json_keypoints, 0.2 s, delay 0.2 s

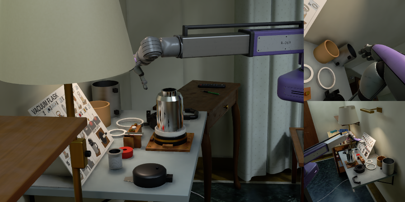R 558 579 251, 26 -34 -91, 93 -16 33, 93, tips 15 -25 115, 22 118 109, 4 121 114, -13 121 110, -29 116 87. Base. Camera -707 1891 694, 64 -71 -28, -75 -66 -4
{"arm": {"points": [527.2, 619.4, 359.7, 505.6, 587.8, 232.6, 611.1, 570.1, 269.5], "thumb": [15.4, -25.2, 114.8], "index": [21.5, 118.3, 109.2], "middle": [4.0, 120.5, 113.6], "ring": [-12.8, 120.9, 109.6], "little": [-29.4, 115.8, 87.0]}, "base": [0.0, 0.0, 0.000]}

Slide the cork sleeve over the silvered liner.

{"arm": {"points": [598.2, 571.5, 356.4, 591.3, 593.6, 225.9, 687.0, 546.2, 261.4], "thumb": [16.0, -25.8, 114.6], "middle": [4.1, 120.5, 113.6], "ring": [-12.4, 121.2, 109.1], "little": [-29.3, 115.8, 87.1]}, "base": [0.0, -0.1, 0.000]}
